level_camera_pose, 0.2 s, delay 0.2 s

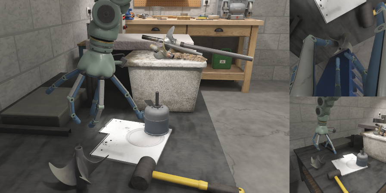R -158 300 635, -24 97 3, -10 0 -99, 55, tips 0 -42 192, 138 -45 165, 18 24 192, -18 24 192, -138 -45 165. Camera 512, 0 35 94, 100 0 0
R461575409476597503490500401055t500500500i500500500m500500500r500500500l500500500

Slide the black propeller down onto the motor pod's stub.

R456586403475597502492500400024t500527494i497501503m488484494r512484494l503501503
